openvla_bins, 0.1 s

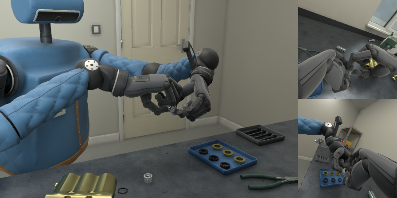R 59 23 697, 55 72 42, 83 -50 -25, 3, tips 17 32 109, 25 56 110, 6 45 64, -14 43 56. L 64 39 704, -77 63 -12, -47 -42 77, 3, tips 15 -31 107, 25 -56 109, 6 -45 63, -13 -42 57. Camera 365, 0 -96 -27

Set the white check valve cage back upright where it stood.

127 127 128 128 128 128 1 128 128 128 128 128 128 128 128 128 128 128 128 128 128 128 128 128 128 0 129 128 127 128 128 128 128 128 128 128 128 128
